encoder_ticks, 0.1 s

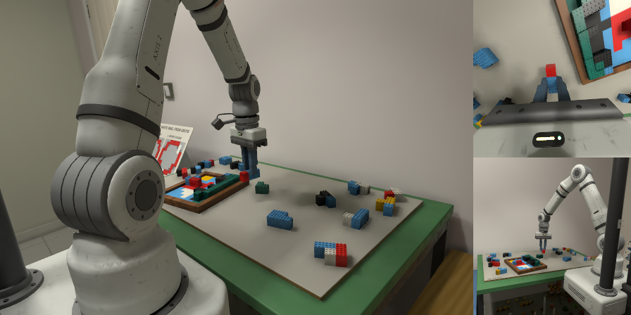R joints -23 24 114 0 41 32, 494 184 93, 0 0 -100, 16 99 0, 18. Torso joints 553. Base. Camera -61 -403 363, 63 73 -27, 74 -67 -8
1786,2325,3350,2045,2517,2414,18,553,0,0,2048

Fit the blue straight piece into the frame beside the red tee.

1716,2346,3313,2048,2532,2419,11,553,0,0,2048
